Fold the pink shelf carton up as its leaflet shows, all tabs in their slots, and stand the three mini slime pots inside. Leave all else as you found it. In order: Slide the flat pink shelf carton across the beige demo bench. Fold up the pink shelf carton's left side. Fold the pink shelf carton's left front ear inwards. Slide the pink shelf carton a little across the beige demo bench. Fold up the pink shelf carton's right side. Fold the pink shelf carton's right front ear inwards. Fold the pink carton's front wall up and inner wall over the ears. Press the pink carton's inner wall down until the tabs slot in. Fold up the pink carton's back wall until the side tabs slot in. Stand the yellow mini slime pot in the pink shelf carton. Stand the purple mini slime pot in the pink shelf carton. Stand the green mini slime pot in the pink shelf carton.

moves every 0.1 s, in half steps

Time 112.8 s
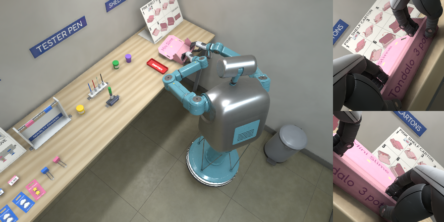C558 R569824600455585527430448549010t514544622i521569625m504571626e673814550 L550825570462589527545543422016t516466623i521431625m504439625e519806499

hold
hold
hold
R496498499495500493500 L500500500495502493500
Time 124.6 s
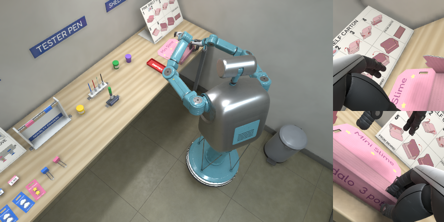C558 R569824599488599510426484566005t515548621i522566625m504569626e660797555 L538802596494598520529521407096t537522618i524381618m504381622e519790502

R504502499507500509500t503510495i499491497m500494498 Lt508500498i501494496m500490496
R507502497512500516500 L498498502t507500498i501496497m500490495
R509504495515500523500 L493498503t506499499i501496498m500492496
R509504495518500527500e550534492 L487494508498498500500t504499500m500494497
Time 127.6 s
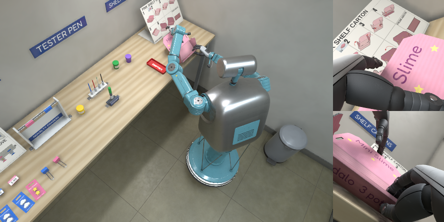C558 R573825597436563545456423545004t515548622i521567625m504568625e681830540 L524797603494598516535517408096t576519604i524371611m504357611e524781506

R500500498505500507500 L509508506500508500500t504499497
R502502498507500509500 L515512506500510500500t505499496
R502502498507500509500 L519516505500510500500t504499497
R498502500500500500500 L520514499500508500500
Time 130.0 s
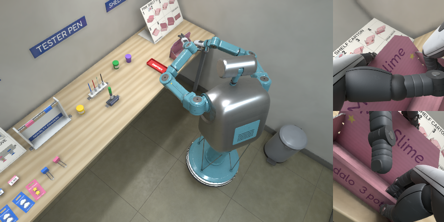C558 R570824598477597512430475567005t515546622i521565625m504567625e667798555 L546807589491593535528536411096t600512584i527355595m504357611e514800498

L509518497t502499499
L506518499493504503500
Rt502513494 Lt500500501
L506518501i502503504
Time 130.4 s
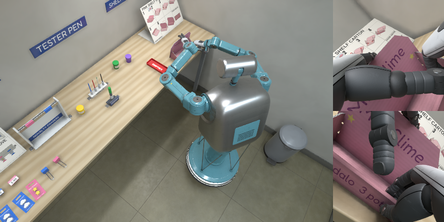C558 R570824598477597512430475567005t515546622i521565625m504567625e667798555 L546807589491593535528537411096t601511584i527355595m504357611e514800498

Rm500498500 L506516503
L501512504
L497502508
L490494511
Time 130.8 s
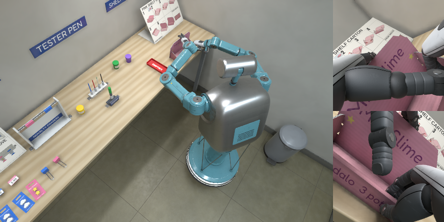C558 R570824598477597512430475567004t515547622i521566625m504567625e667798555 L546807590491594534528535411096t600511584i526355595m504357611e515800498

L488480514
L486466512
R498500502 L488452502502500500500e493468503
R495500503 L492442487508500499500
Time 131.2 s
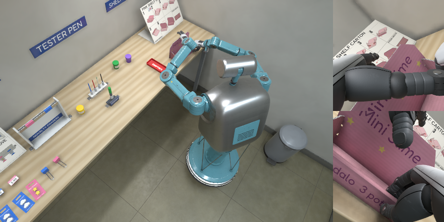C558 R570824599477597512430475567004t515547622i521566625m504568626e666798555 L544800591491593534527535410096t600511584i529358599m504357611e515795499

R488500510 L497438469517500497500
R479500517 L501440454523500496500
R470500524 L501454454521500495500
R465500527 L501472466515500496500
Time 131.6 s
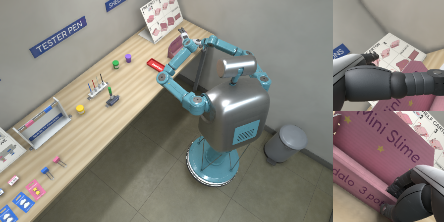C558 R565824603477597512430476567004t515548622i521566625m504568626e661797555 L544788583494588547528547416096t600511584i529358599m504357611e509794495

R463500528500500500500 L501486482508500499500
R465500529t502511495m500496498
R470500524 L500498498500500500500
R479500517 L500500500
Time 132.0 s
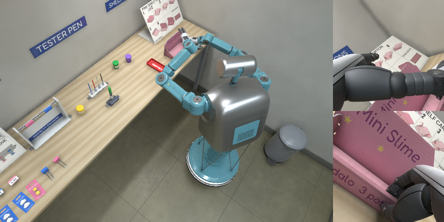C558 R558824608478597511429476567004t515548622i521566625m504568625e651795554 L544787581494587550528549418096t600511584i529358599m504357611e508795494

R488500510
R495500505
hold
hold
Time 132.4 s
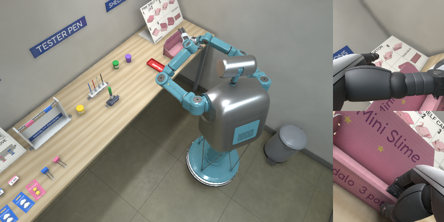C558 R557824609477597512430476567004t515548622i521566625m504568625e648795553 L544787581494587550528549418096t600511584i529358599m504357611e508795494

hold
Rt501505498i500495499m500498500 L495500491505496497500t472505524i494532524m500542514
Rt499500500i500499500m500500501 L489498480509494493500t440500538i492547527m500547514
Rt500499500i500501500m500501500 L480496462514488488500t421488534i494541520m500538508
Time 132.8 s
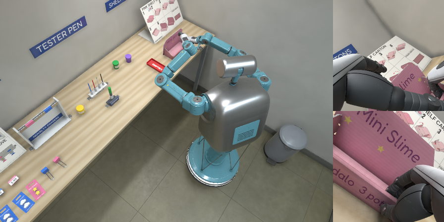C558 R557824609477597512430476567006t515546622i522567625m504569626e648795553 L543786579495585553532552421096t558515615i522394624m504398625e506796492

Rt500498500i500502500m500502499 L474494449519484483500
Rt500498500i500502500m500502499 L471494443521482481500t471488504i500509499m500505500e468526458
Rt500497500i500502500m500503500 L472494445521482481500t492492499i500502499m500505500
R500498500t500484501i500508500m500508500 L478496458516486486500t498495499i500503500m500505500
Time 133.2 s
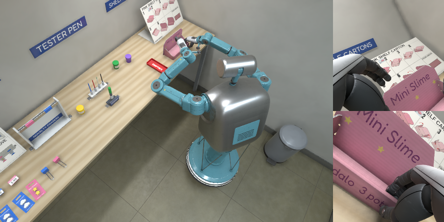C558 R557824609477597512430476567013t515543622i522570625m504572625e648795553 L537785567498576565548558434075t516498625i521408625m504408625e500802484

R500492502t500476502i500512500m500511500 L486498473509492491500t499499499i500503500
R500478502t500478502i500509500m500508500 L494500487i500501500m500501500
R500464500i500503500m500502500 Lt500495500i500505500m500503499
R500450500t501494501i499498500m500498500 L500498500500500500500t500498500i500501500m500501500
